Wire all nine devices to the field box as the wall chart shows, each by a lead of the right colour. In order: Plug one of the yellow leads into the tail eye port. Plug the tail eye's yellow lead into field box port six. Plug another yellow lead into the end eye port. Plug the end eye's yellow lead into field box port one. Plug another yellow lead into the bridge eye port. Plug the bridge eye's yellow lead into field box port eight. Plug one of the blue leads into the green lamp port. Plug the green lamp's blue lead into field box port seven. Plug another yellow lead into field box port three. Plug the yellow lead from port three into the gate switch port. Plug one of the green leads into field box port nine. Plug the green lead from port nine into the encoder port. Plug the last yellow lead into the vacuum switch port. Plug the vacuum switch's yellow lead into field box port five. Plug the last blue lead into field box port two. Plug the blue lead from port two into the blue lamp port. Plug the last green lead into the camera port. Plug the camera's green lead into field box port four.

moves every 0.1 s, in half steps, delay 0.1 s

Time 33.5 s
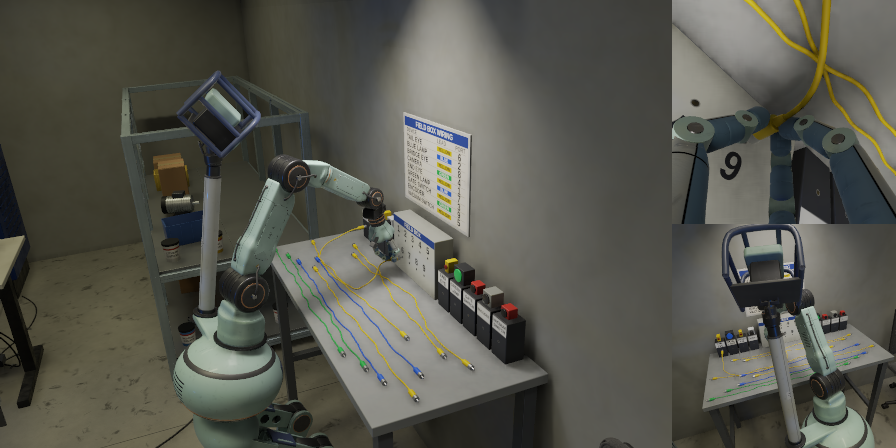C522 R535721713524596510439507579006t500478646i502502645m492501647e458620660

R512500504
R516500504
R517500506t500524487i472483473m534483470
R519500509t500527485i469481468m537481465
R517500506t500529483i466479464m539480461
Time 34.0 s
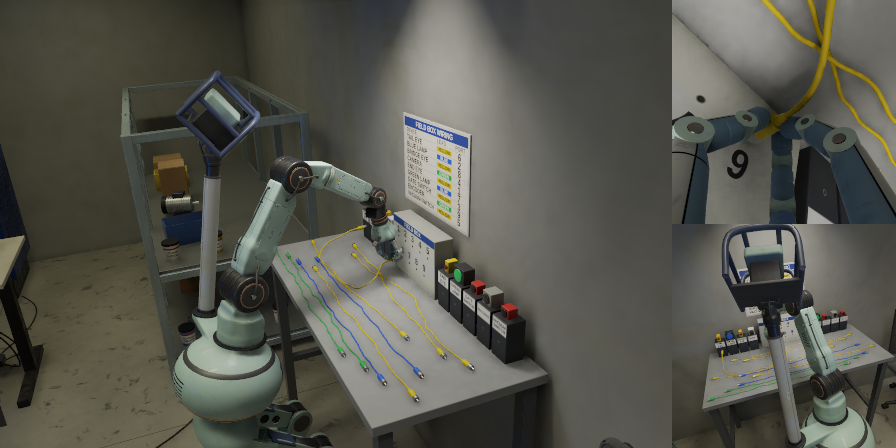C522 R537721713524597510439507579005t500479645i503503646m494502647e460622661

R513500506
hold
hold
hold
R504500503
R498500500
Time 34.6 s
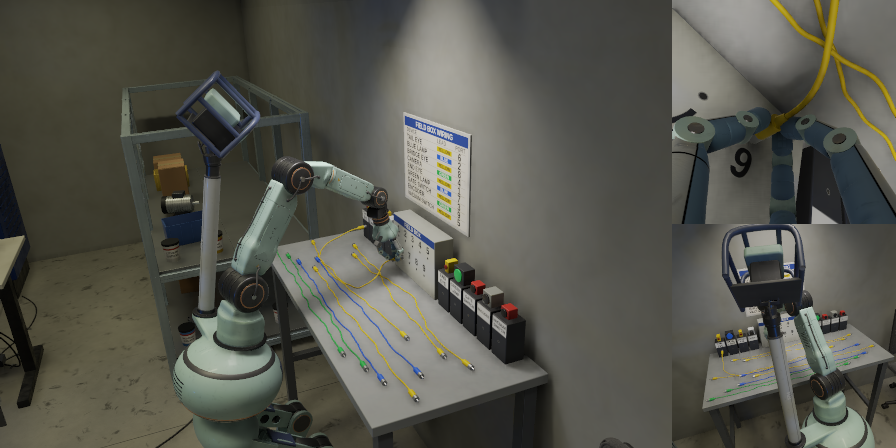C522 R538721714524597510439507579005t500479645i503503645m494502647e460622661

hold
hold
Rt500509495i483489486m523489482
Rt500484499i506502501m498503499
Rt500486498
